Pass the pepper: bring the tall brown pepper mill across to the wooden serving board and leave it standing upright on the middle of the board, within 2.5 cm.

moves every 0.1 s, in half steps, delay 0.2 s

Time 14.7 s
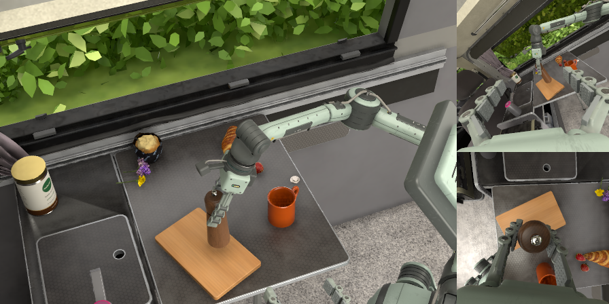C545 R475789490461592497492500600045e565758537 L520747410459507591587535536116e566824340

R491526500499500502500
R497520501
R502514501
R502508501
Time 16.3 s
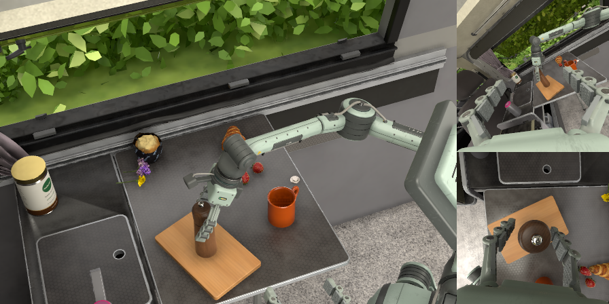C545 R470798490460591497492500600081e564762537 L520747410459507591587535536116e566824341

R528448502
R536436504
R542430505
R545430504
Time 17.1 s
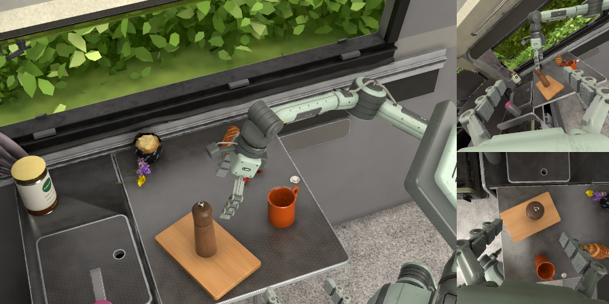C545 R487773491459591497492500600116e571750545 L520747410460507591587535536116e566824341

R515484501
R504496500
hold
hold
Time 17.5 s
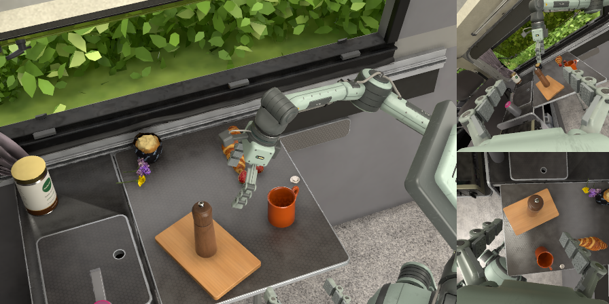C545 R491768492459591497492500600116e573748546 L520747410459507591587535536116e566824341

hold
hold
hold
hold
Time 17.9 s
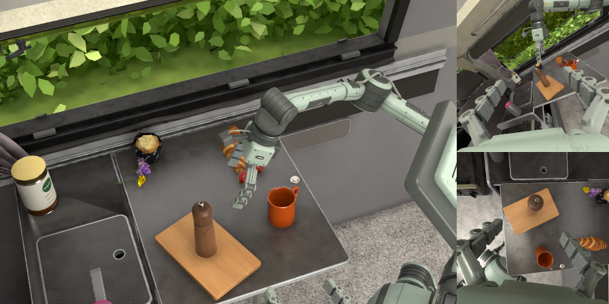C545 R491768492460591497492500600116e572748546 L520747410459507591587535536116e566824341

hold
hold
hold
hold
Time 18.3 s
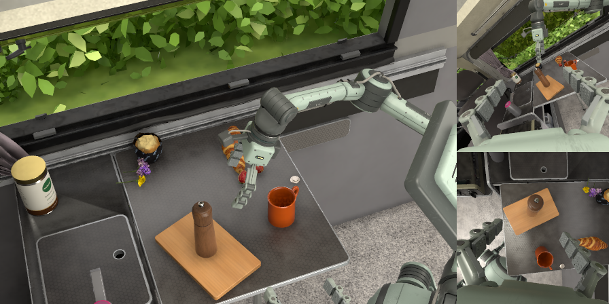C545 R491768492460591497492500600116e572748546 L520747410459507591587535536116e566824341

done
